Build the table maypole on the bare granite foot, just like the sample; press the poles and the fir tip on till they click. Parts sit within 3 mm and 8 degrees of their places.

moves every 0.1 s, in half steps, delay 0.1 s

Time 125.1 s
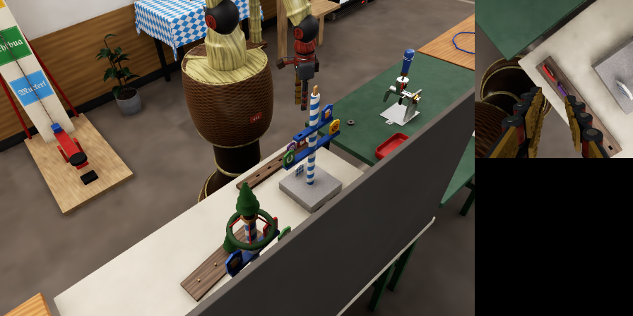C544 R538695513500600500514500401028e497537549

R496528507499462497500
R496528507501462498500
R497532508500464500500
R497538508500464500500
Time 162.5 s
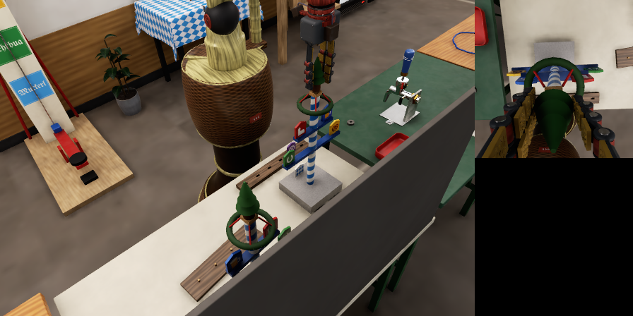C544 R539636460501600500422501438044e488530543

R497524503
R497526503
R497520503
hold
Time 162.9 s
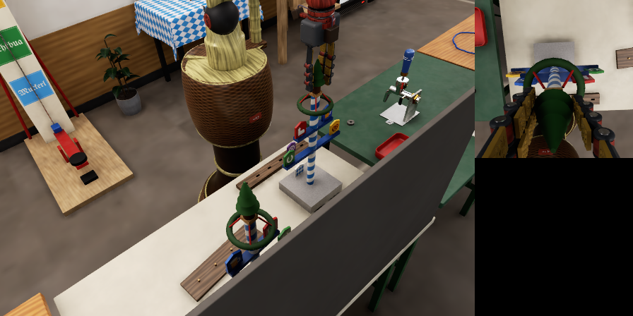C544 R539637460501600500422501438044e488530543

hold
R497512503
R497504503
R496496505
R494492504500500500500
hold
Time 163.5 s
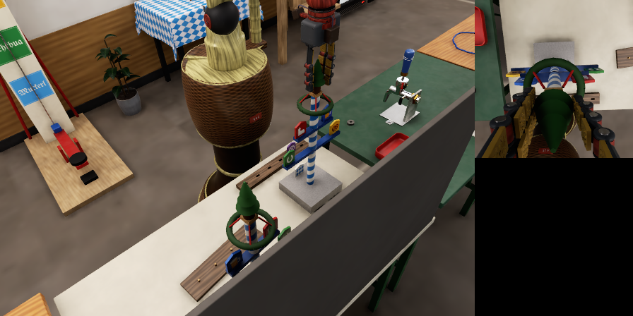C544 R539637460500600500422501438044e488530543

R497490503
hold
hold
R497492501500500500513
hold
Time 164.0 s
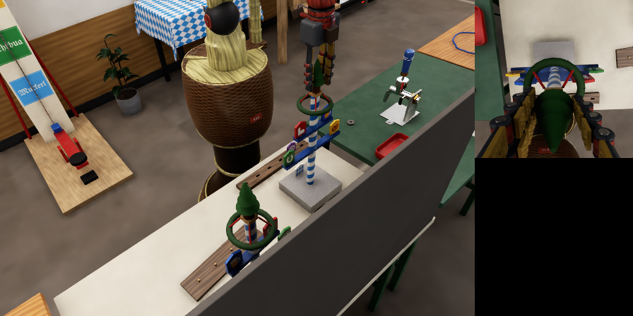C544 R539637460500600500422500438044e488530544

hold
hold
hold
hold
hold
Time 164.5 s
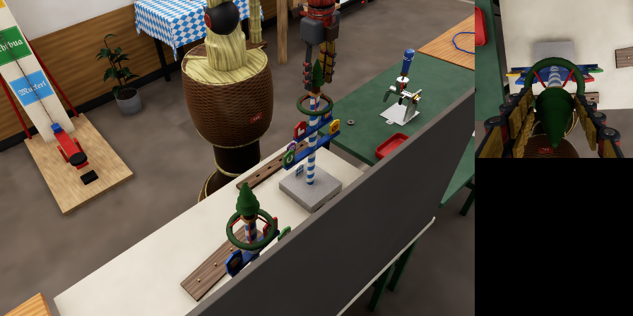C544 R539636460500600500422500438058e488530544

hold
hold
hold
R495486503
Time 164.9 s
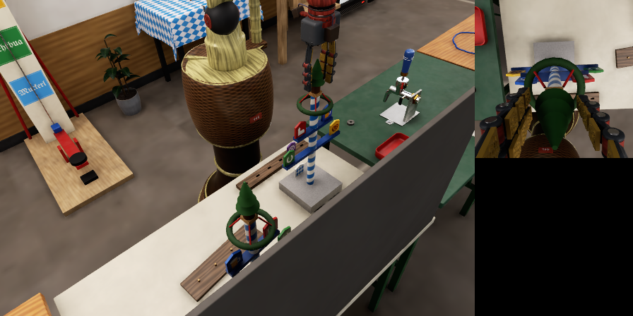C544 R539636460500600500422500438057e488530543

R497476503
R497466503
R492464504500500500540
R477468513498498499540
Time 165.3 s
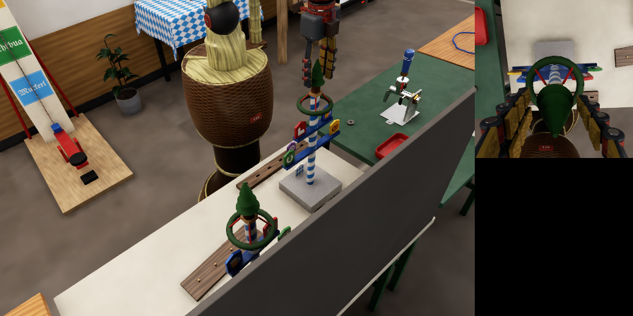C544 R538630461500600500422500438057e486529546

R459476528498494499540
R439476545494488498540
R425474555490482499540
R417474561487478500540
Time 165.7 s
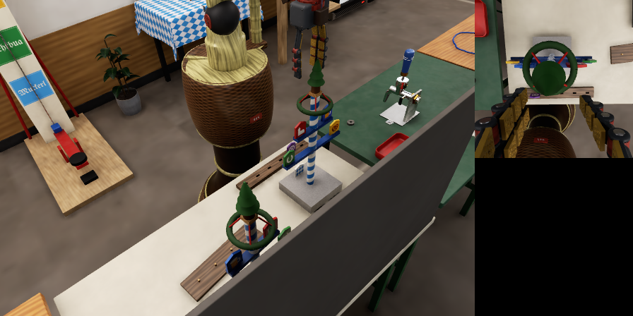C544 R529626467501600496426499432073e477525560

R415478560489476503540
R418482555489476503540
R424484551491480503538
R435488544493486502500
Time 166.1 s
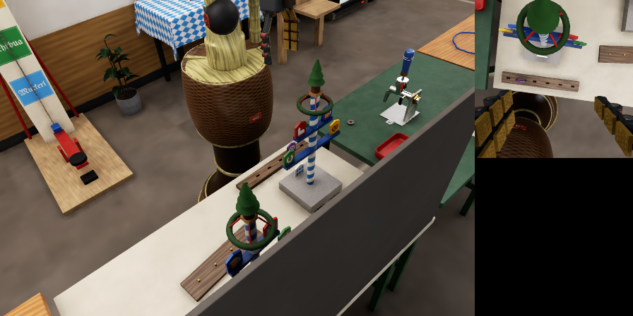C544 R511622481503599487439491421107e465525582

R447492533495490503500
R463496522
R477498511
R488500504
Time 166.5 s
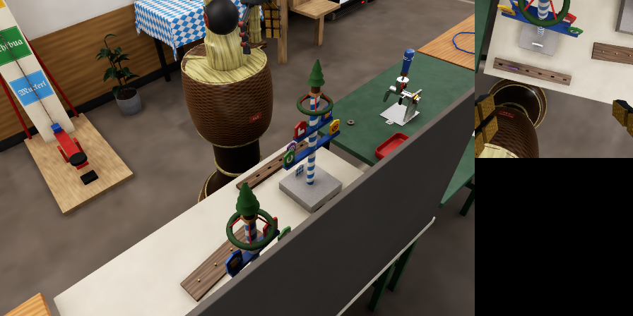C544 R502621487503599483444488418132e462526591

R494498500502500501500
hold
hold
hold
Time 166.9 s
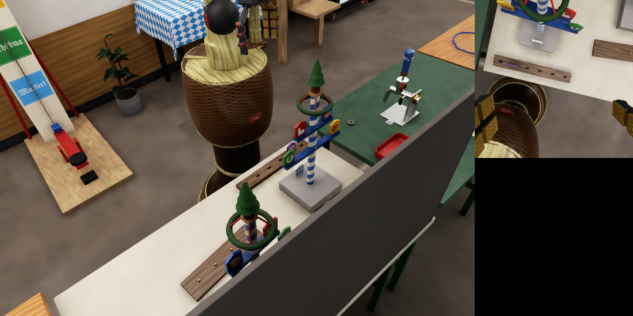C544 R501621487502599484444488418132e462526591

hold
hold
hold
hold
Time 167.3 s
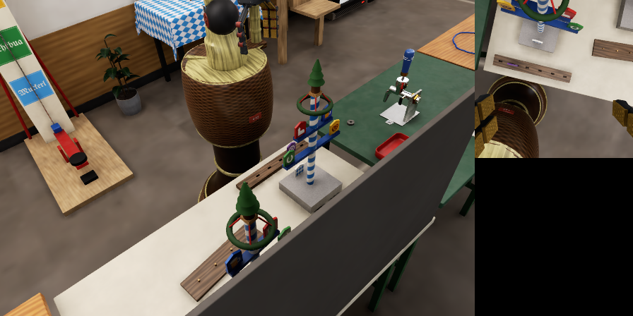C544 R501621487502599484444488418132e462526591

hold
hold
hold
hold
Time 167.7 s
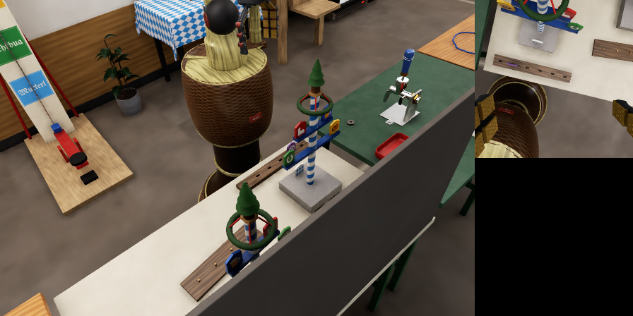C544 R501621487502599484444488418132e462526591

done
